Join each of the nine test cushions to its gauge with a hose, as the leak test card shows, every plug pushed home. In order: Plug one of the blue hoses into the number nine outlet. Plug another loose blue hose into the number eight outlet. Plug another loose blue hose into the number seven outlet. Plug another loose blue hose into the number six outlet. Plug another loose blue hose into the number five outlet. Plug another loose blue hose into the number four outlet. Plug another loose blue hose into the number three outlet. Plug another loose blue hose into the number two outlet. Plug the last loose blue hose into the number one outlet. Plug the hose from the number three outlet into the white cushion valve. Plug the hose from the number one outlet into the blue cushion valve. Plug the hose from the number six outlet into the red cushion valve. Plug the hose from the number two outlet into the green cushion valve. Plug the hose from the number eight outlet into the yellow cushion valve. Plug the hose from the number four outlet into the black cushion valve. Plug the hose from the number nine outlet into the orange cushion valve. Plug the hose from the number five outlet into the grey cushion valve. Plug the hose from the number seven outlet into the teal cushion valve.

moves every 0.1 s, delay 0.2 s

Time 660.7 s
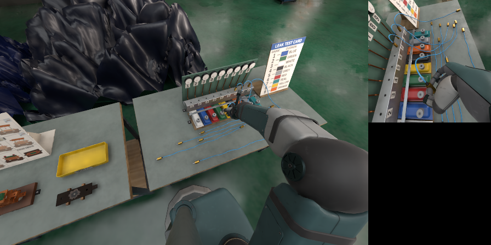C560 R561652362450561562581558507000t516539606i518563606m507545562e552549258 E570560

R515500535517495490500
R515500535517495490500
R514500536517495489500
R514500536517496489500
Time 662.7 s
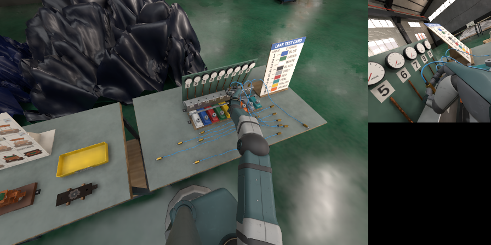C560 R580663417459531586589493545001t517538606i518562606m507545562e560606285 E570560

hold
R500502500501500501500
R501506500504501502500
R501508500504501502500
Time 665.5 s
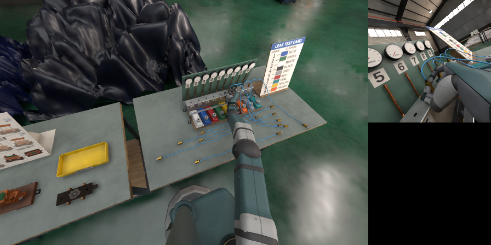C560 R581670417461526588588481544000t522539606i523562607m506546563e561618285 E570560

Rt501497501i503503500
Rt500496501i501504500
Ri501502500
Rt499496500i500501500m500500501
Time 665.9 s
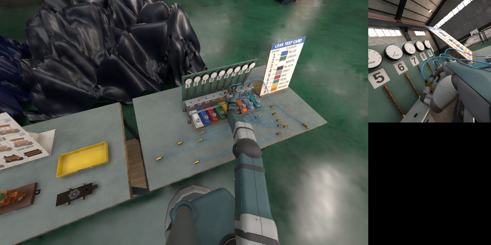C560 R580670417461525588588481544005t522536607i523565607m507546563e560618285 E570560

Ri500499500
Rm500499502
hold
hold
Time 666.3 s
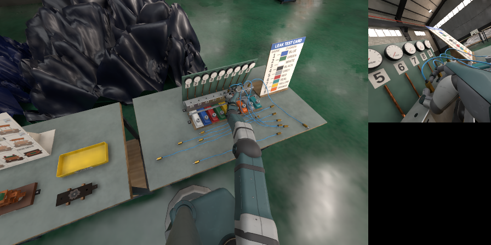C560 R580670417461525589588481544008t522532606i523565607m507545564e560618285 E570560

R500496500
R501491498
R506487487500501500500m500501499
R511485474500502500500
R510477465498503502500t499499500i498500500m500500502
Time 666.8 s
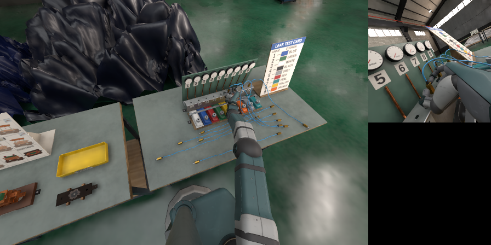C560 R581668416461525589588481544008t522532606i523565607m507545565e561612285 E570560

R506471463494502505500t498499500i498499501m500498506
R497474467490502509500t497499500i497499501m500498508
R488483473487501512500t498499500m500500506
R483490479485501514500t498499500i498500500m500500504
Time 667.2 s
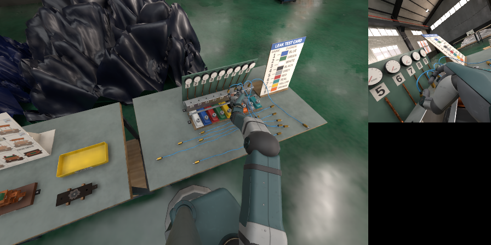C560 R585659402463528589590487541008t520531606i521565608m507544568e562587281 E570560

R481493482485501514500t499499500i498500500
R481494482484501513500t499499500
R482495482484502512500
R482496482484502512500
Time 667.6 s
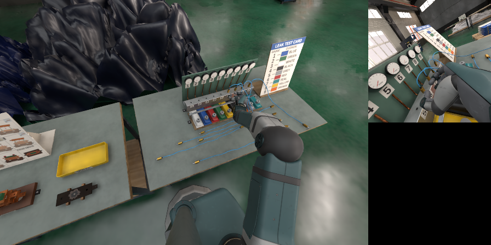C560 R578655393458538583591513540009t518530606i518564608m507543574e559572275 E570560

R482497482484503512500m500500501
R482497482484503511500
R482498482483503511500
R481499482483504510500
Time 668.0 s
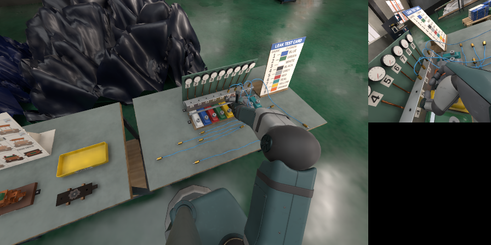C560 R571654385454547575588537531009t518530606i518564608m507543574e555562269 E570560

R481500482483504510500
R482501482483505509500
R482501482483505508500
R481501482482505508500
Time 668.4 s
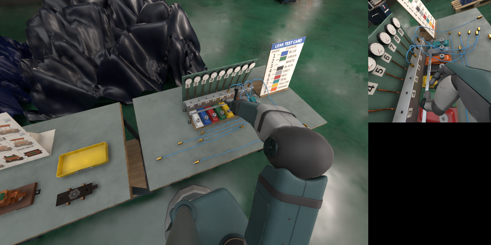C560 R563654377451557565582555514009t518530606i518564608m507543574e552557266 E570560

R481502482482506507500
R482502482482506506500
R481503482482506506500
R481503482482506505500
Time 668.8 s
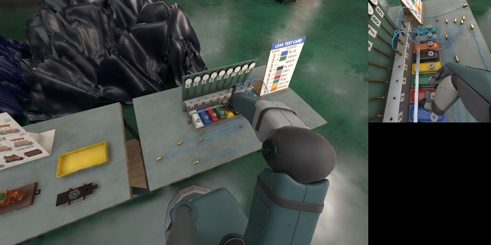C560 R556655369449566555576565493009t518530606i518564608m507543574e549556265 E570560

R481503482481506504500
R481504483481506503500
R481505483481506502500
R480507482481506501500
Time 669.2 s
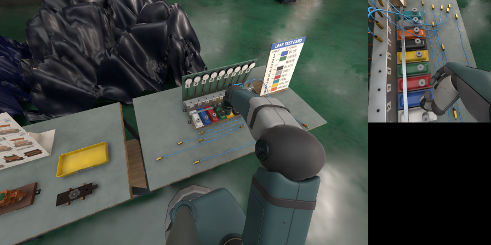C560 R547657360449577539569564466009t518530606i518564608m507543574e546558267 E570560

R481508482481506500500
R481511482481506499500
R481513482481506498500
R481516482481506497500
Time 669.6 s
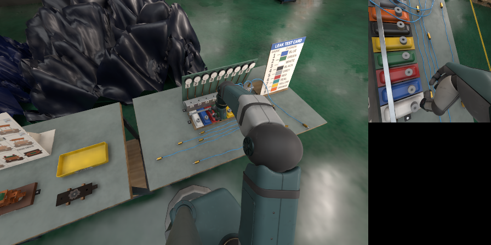C560 R540660352451584524565554446009t518530606i518564608m507543574e543564272 E570560

R481518482481505496500
R482521483482505496500
R482524482482504495500
R481526482482504494500
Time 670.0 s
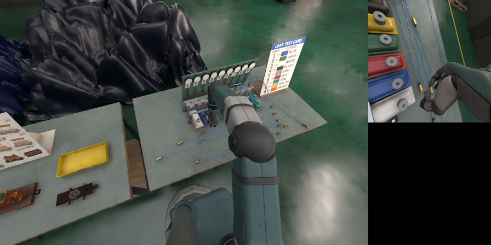C560 R532667344456590504562534429009t518530606i518564608m507543574e538576279 E570560

R482526483483503493500
R490517489489502496500
R498507496
hold
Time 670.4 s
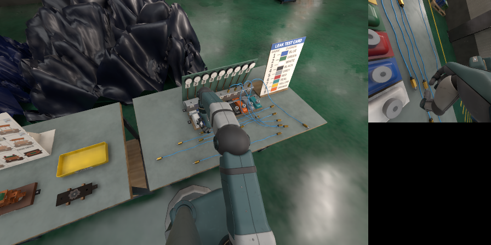C560 R524677336464592484559510420009t518530606i518564608m507543574e533591284 E570560

R501500500500500500500
R500500500
R501501500t500499500i500501500
R506509502500502500500
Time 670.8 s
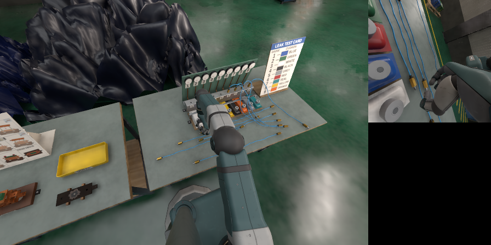C560 R524678336464592483559509420009t518530606i518564608m507543574e533591284 E570560

R512517505500503500500t500499500
R514522506500503500500
R512521505500503500500
R507518503
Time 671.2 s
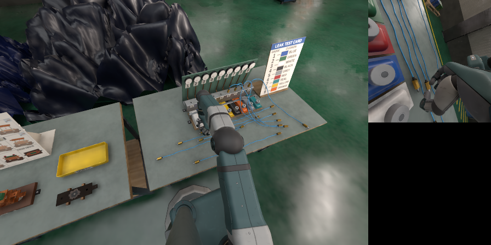C560 R528683337464592484557508418011t518529606i518565608m507543574e535597285 E570560

R503515501
R501512497t502497501
R502512492499501499500
R502511488t506498501
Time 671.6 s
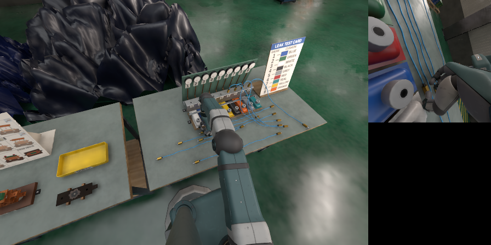C560 R531688339463592486556510417010t513529606i518565608m507543575e537600287 E570560

R502506487499501499500t505497501
R503502485t501499500
R504501487499501500500t499501500i499504503
R501500497i499505503
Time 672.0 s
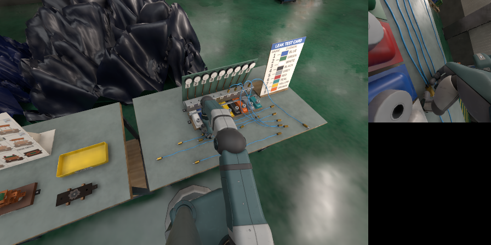C560 R532691334463592486554509417011t519527607i518562606m507543574e537594285 E570560

R497499506i499506503
R495499511500499500500
R495499511i499503502
R497503506
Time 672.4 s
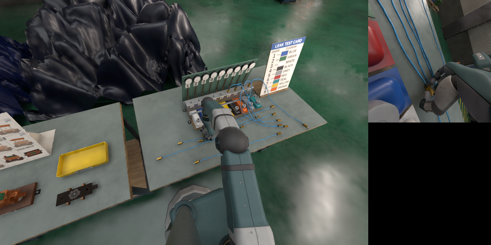C560 R532690334464592485554508416012t518528607i517567608m507543575e537596286 E570560

R500507500i500499501
R501512498i500498500
R501516499t500505499i501495500
R501515500t500504499i500501501
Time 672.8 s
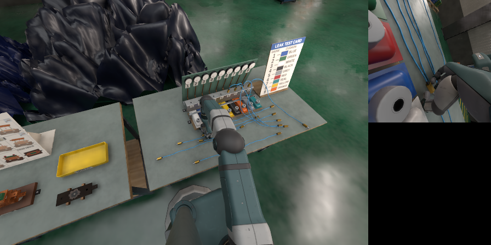C560 R531691336464592485554508417012t518528607i517567607m507543575e536599286 E570560

Rt500503500
Ri499503504
Ri499504504
Rt500501501
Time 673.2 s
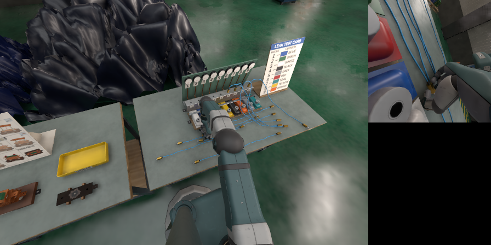C560 R531692336464592485554508416008t517533605i518567603m507543575e536600287 E570560

R503512501t500500499i499500503m500500499
Rt501507497i501492501m500500497
Rt502515493i502486498
Rt502515492i502485497m500500497
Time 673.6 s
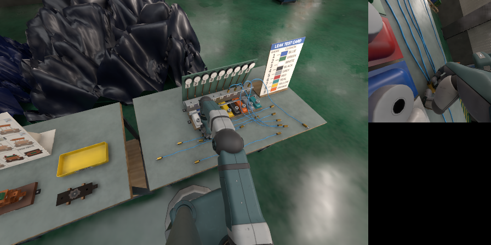C560 R531692336465592485554507416005t518535604i518567602m507543573e536600287 E570560

Rt502513493i502487498m500500497
Rm500500497
R503510502m500500497
R503507502t501513493i502486498m500500497
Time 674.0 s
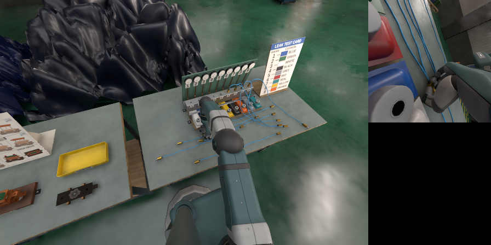C560 R531692336465592485554507416000t519539603i518565602m507543569e536600287 E570560

R503503502m500500497
R503499502
R503494501t501514492i502485496m500500497
R502482500t502515491i503484495m500501498
